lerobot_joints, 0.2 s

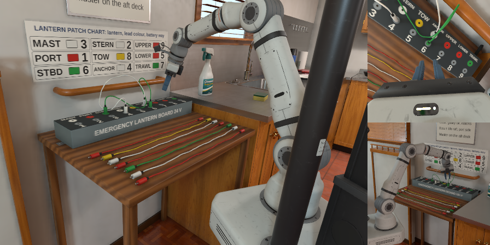R joints -16 24 83 11 54 -59, 660 206 175, 26 23 -94, 92 -36 17, 22. Torso joints 382. Base. Camera -376 521 392, 87 -35 -33, -35 -93 6
{"j1.pos": -15.9, "j2.pos": 24.3, "j3.pos": 83.5, "j4.pos": 10.8, "j5.pos": 54.1, "j6.pos": -59.2, "grip.pos": 20, "t1.pos": 381.6, "forward.pos": 0.0, "left.pos": 0.0, "turn_left.pos": 0.0}

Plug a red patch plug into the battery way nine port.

{"j1.pos": -16.7, "j2.pos": 23.0, "j3.pos": 81.6, "j4.pos": 2.4, "j5.pos": 60.0, "j6.pos": -59.9, "grip.pos": 20, "t1.pos": 381.6, "forward.pos": 0.2, "left.pos": 0.0, "turn_left.pos": 0.0}
